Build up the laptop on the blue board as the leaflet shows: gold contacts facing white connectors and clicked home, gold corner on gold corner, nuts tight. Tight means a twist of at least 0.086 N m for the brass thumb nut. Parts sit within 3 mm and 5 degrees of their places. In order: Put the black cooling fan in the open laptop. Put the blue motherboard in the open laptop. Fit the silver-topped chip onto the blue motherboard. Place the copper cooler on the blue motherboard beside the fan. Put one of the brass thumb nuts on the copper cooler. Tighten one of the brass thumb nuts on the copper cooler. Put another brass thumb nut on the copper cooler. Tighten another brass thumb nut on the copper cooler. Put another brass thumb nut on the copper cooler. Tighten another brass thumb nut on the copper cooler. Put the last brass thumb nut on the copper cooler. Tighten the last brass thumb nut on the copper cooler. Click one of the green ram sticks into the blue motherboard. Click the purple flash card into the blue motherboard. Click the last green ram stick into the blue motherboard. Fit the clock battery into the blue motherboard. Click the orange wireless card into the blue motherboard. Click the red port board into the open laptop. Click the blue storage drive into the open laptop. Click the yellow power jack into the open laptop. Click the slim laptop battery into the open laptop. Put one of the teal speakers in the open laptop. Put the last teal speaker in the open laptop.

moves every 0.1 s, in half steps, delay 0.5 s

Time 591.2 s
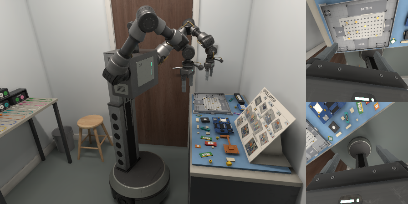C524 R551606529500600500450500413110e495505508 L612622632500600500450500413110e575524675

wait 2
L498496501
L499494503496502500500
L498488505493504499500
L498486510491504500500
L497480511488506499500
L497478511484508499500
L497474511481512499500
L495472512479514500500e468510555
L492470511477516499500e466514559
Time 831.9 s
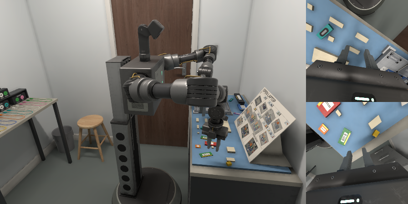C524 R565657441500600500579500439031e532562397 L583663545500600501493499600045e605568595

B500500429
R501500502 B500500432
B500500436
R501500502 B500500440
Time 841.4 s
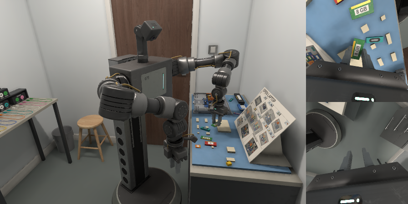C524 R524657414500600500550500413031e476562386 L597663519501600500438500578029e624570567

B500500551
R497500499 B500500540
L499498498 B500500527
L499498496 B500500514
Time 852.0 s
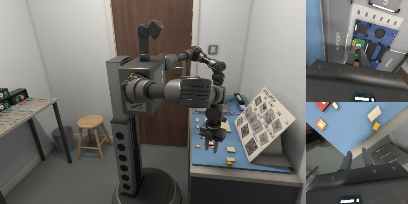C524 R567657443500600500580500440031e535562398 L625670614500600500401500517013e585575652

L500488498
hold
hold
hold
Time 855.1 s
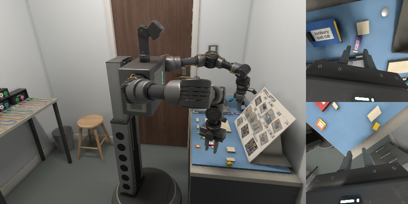C524 R567657443500600500580500440031e535562398 L655667574501600500447500415037e605579603

L499512502
hold
L500502500
hold
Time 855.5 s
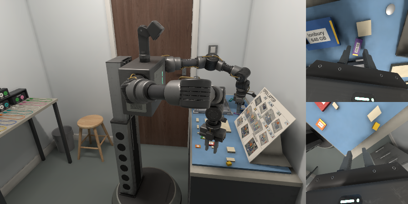C524 R567657443500600500580500440031e535562398 L655674574499600500447500415037e605583601

hold
hold
hold
L500500500500500500480
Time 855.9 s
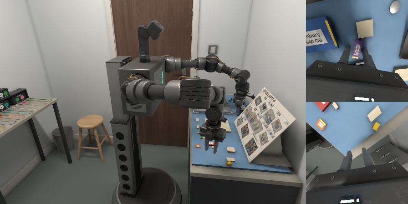C524 R567657443500600500580500440031e535562398 L655677574499600500446500416037e605585601

hold
hold
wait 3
L500500500500500500494
hold
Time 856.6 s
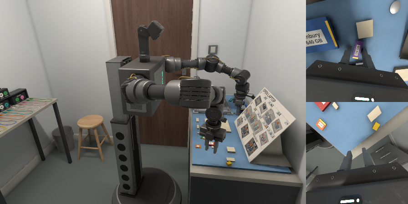C524 R567657443500600500580500440031e535562398 L655677574499600500446500416021e605585601

hold
L500496500
L500490500
L500476500
L499462502500502500500
L490448509500506500500
L476442520500514500500
L456452540500528500500
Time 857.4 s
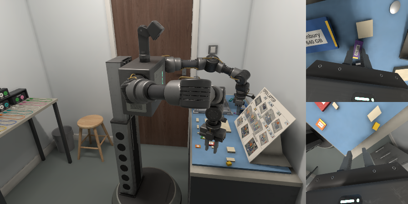C524 R567657443500600500580500440031e535562398 L655676574499600500446500416021e605585601

L438472556500542500500
L421490571500552502500e468472613
L414498577500558502500e461476610
L410502579500560502500e456482605
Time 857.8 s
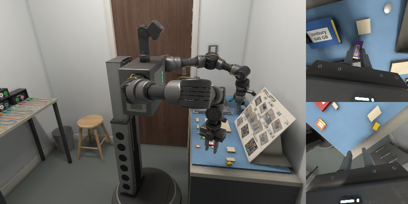C524 R567657443500600500580500440031e535562398 L654669575500600500444500417021e605581603

L410502578499560502500e449488603
L410502578500560502500
L410502579500560502500
L416504576500558500500
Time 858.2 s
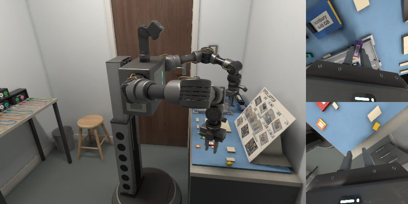C524 R567657443500600500580500440031e535562398 L641663586500600501422500437021e600574622

L421504571500552500500
L432504558500544502500
L447504546500536502500
L466512529500524502500
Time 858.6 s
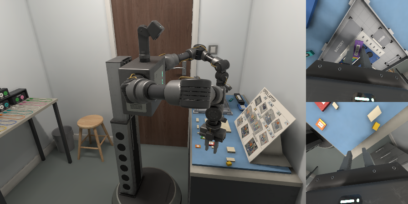C524 R567657443500600500580500440031e535562398 L622664604500600501402500480021e587571647

L480518517500514500500
L492518508
L499514502
hold
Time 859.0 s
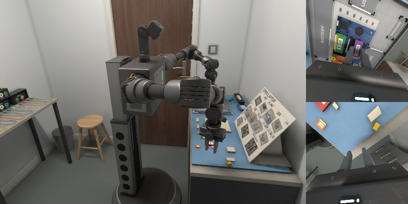C524 R567657443500600500580500440031e535562398 L609665615500600500400500509021e578572659

hold
hold
hold
hold
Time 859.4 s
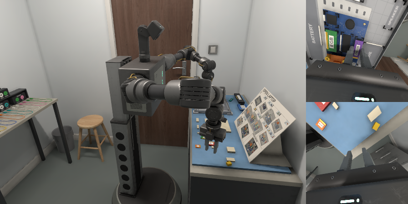C524 R567657443500600500580500440031e535562398 L605668619500600500402500518021e574575664

L498508499
L497514497
L497516497
L500512498
L500508500
L500504500
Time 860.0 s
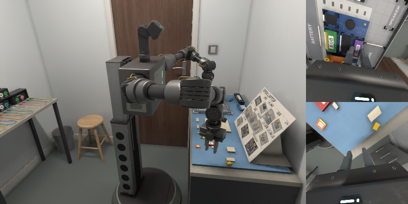C524 R567657443500600500580500440031e535562398 L605668618500600500402500517021e574575664

hold
hold
hold
hold
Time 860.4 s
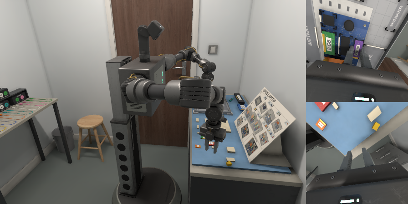C524 R567657443500600500580500440031e535562398 L605671618500600501402500517021e574576663

hold
L500510500e503494497
L500518500e505502495
L500524500e507504494
L500530500e505512497
Le503514497
hold
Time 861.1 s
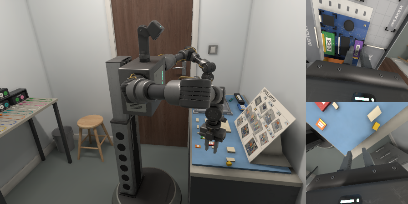C524 R567657443500600500580500440031e535562398 L605671618500600501402500517021e575576663

L498520500
L498510500
L500504500
L500498500
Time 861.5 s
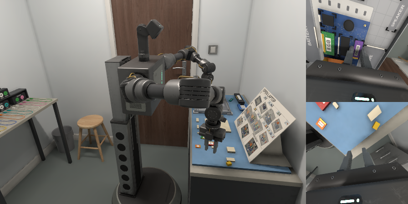C524 R567657443501600500580500440031e535562398 L605672618501600501402501517021e575576662

L500496500
hold
hold
L500500500500500500500
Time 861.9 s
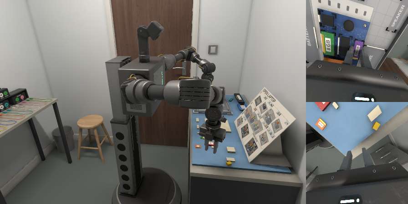C524 R567657443500600500580500440031e535562398 L605672618500600501401500517021e575576663

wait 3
L500500500500500500510
L500500500500500500506
hold
hold
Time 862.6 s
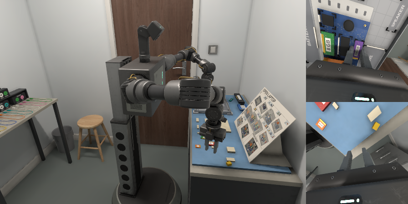C524 R567657443500600500580500440031e535562398 L605672618500600501401500517021e575576663

L500498500
L500496500
L498488500
L498474500
L498464490500504500500
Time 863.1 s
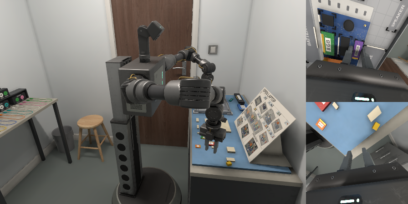C524 R567657443500600500580500440031e535562398 L605672618501600501401500517027e575576663

L494462468500514500500
L490468441500524500500
L485480415500536500500
L481492398500544500500e559478430
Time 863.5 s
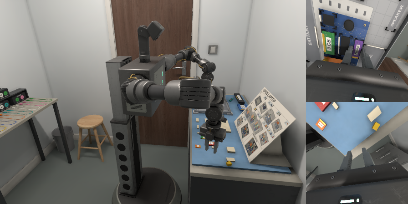C524 R567657443500600500580500440031e535562398 L605670618500600501401500517027e574575663

L479500388500548502500e567480414
L476502386500548502500e567484403
L478502384498550500500e562490398
L478502384498550500500e556492394
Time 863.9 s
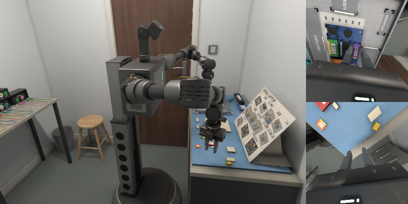C524 R567657443500600500580500440031e535562398 L603663608501600501405501532027e579572658

L478500384498550500500e550494385
L476500384500550500500e544492384
L478500384500550500500
L478502384500550500500
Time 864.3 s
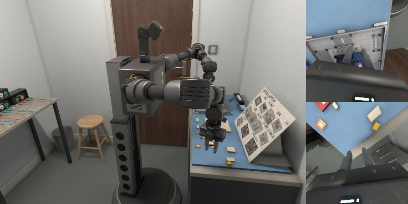C524 R567657443500600500580500440031e535562398 L599663586501600501421500561027e592568639

L478502384498548500500
L478502384498548500500
L478500384498550500500e504496380
L478500384500550500500
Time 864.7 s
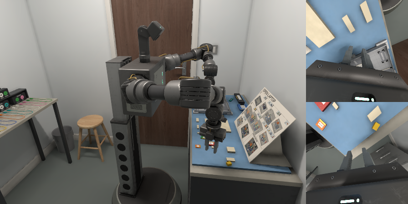C524 R567657443500600500580500440031e535563398 L594664563501600501447500585027e601567616

L478500384500550500500
L476502386500548500500
L478500386498550500500
L479502390498548500500
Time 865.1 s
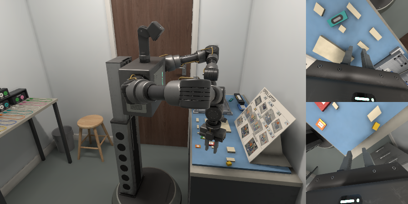C524 R567657443500600500580500440031e535562398 L590664539500600500478500598027e604567592

L480502402500542500500e467498407
L484504419500534500500e466496420
L489506439500526500500
L492510461498518500500
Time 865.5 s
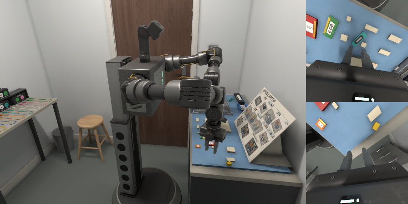C524 R567657443500600500580500440031e535562398 L585664516500600500512500599027e600568569

L495512481
L499510494
L502504500500500498500
hold
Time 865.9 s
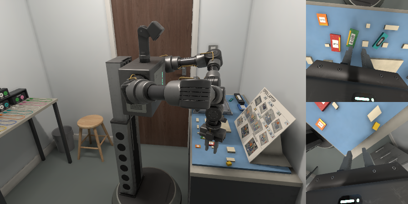C524 R567657443500600500580500440031e535562398 L582665499500600501537499593027e594568552

hold
hold
hold
L493510504500500500518
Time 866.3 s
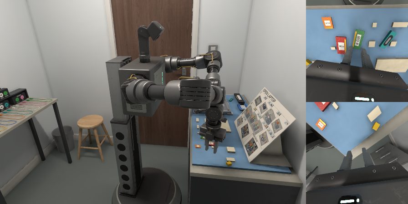C524 R567657443500600500580500440031e535562398 L581667497500600500540500591027e593569550

L485518506
L481524507
L485522506
L487524505
L489524505
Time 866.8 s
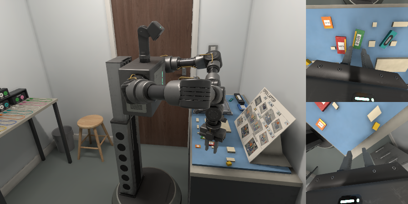C524 R567657443500600500580500440031e535562398 L581667497500600500540500591027e593569550

L493524504
L497522503
L500516500
L500508500
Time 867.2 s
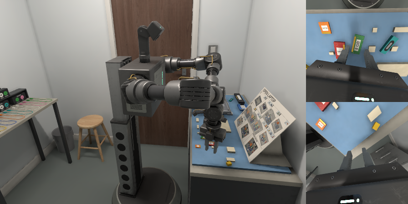C524 R567657443500600500580500440031e535562398 L578672498500600500541500591045e593573549

L500502500
hold
hold
hold
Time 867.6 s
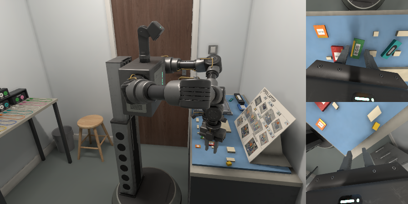C524 R567657443500600500580500440031e535562398 L577676499500600500540500591045e593576549

hold
L500500500500498502481
hold
L500500500500500500500
hold
L500500500500500500495
hold
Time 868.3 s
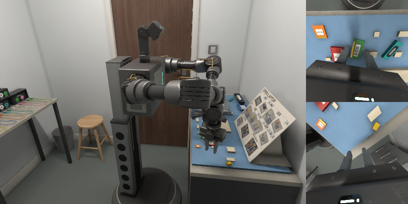C524 R567657443500600500580500440031e535562398 L577677499500600500540500592045e593577549

hold
hold
L500496500
L500490502
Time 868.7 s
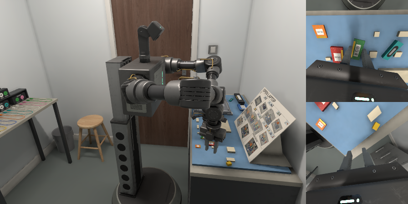C524 R567657443500600500580500440031e535562398 L577677498500600500540500592029e593577549

L500476502
L501460504
L504446516500492500500
L510440535500484500500
L520454565500472502500
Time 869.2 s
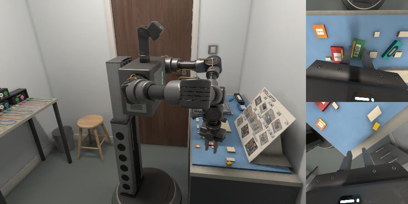C524 R567657443500600500580500440031e535562398 L577676499499600500540500592029e594576549

L529474594500460502500e533480593
L533492611500452502500e535492609
L537498617500450500500e530498616
L535500617502450500500e525500619
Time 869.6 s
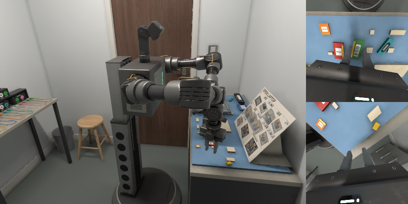C524 R567657443500600500580500440031e535562398 L578668500500600500537500593029e594571551

L535502619502448500500e514498618
L535502617502448500500
L537502617500448500500
L537500617500450500500
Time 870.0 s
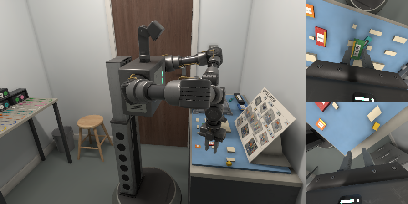C524 R567657443500600500580500440031e535562398 L584663522499600499506501600029e601567574

L537502619500450500500
L537502619500448500500
L535502617500448500500e467502617
L535502617502448500500
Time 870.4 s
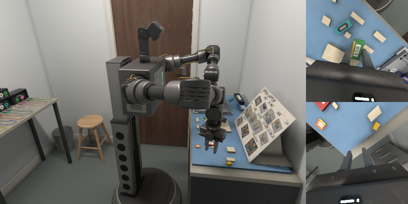C524 R567657443500600500580500440031e535562398 L592663545499600499470500596029e603567598

L537500617502450500500
L537502617500450500500
L537500617500448500500
L534502615500450500500e446508581
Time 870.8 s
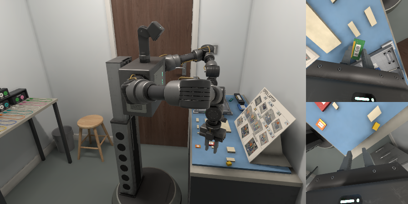C524 R567657443500600500580500440031e535562398 L599664568499600499439501579029e599569624

L534500613502450500500
L531502602502456500500
L526504582502464500500
L518510557500474500500
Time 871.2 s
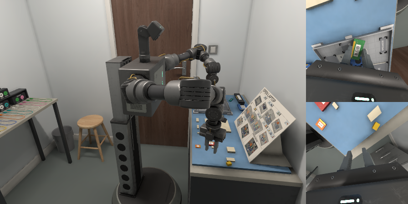C524 R567657443500600500580500440031e535562398 L605664589500600499418500557029e592570640

L513516536500484500500
L506516517
L503514505502498500500
hold
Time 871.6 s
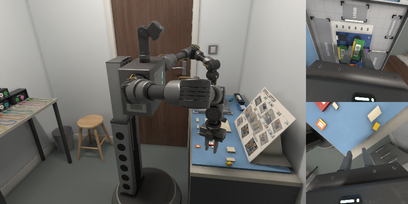C524 R567657443500600500580500440031e535562398 L612665612500600499403500525029e579573658

hold
hold
hold
hold
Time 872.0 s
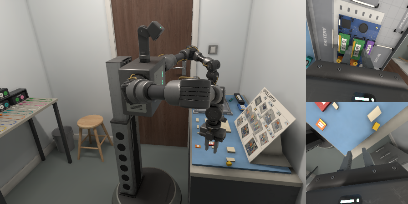C524 R567657443500600500580500440031e535562398 L614668617500600499402500518029e578575659

L497508497
L497514497500498500500
L497516497
L500514498
L500510500
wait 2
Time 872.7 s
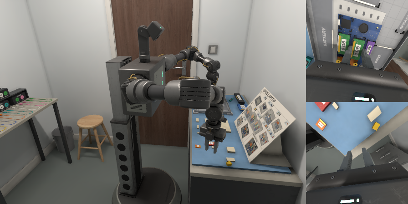C524 R567657443500600500580500440031e535562398 L614669616500600500402500518029e578576659

hold
hold
hold
hold
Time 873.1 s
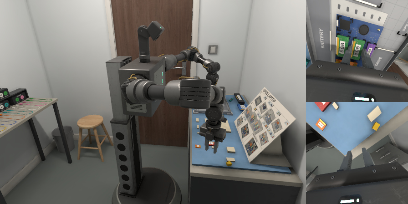C524 R567657443500600500580500440031e535562398 L614671616500600500401500517029e579576659

L500500500
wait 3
L500500500500500500510
L500500500500500500504
hold
hold
L498498500
L500492502
L501488504
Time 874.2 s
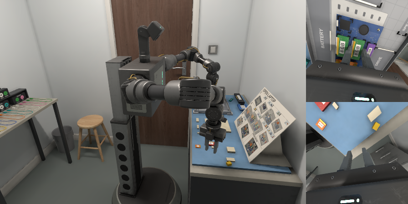C524 R567657443500600500580500440031e535562398 L614671616500600499401500517035e579576659

L500490502
hold
hold
hold
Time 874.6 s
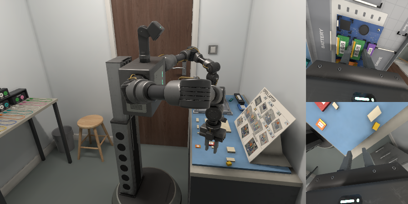C524 R567657443500600500580500440031e535562398 L614671616500600499401500517033e579576659

hold
L500500500502500500480
hold
hold
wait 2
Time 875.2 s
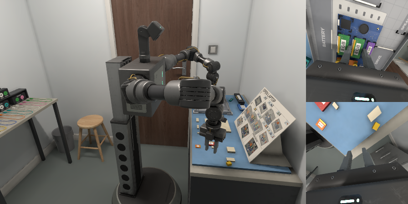C524 R567657443500600500580500440031e535562398 L614669616500600499401500517033e578576659

hold
hold
L500502500
L500508500
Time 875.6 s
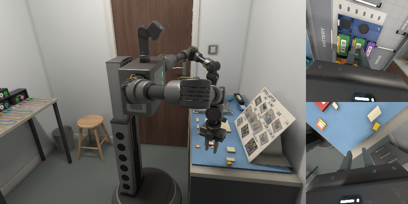C524 R567657443500600500580500440031e535562398 L614669616500600500401500517013e579576659

L498514500
L498518500
L500524500
L500530500
L500532500
hold
